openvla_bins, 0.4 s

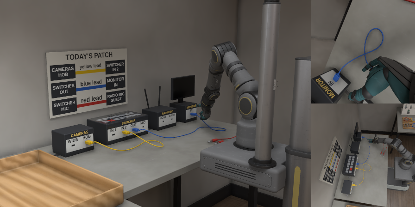R 235 48 1978, -43 3 90, 30 95 11, 42, tips 13 2 105, 13 76 106, 5 36 62. Base. Camera 522, 0 -98 -20

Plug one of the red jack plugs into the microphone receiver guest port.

145 121 96 140 57 84 54 128 139 128 128 117 128 128 128 128 128 128 128
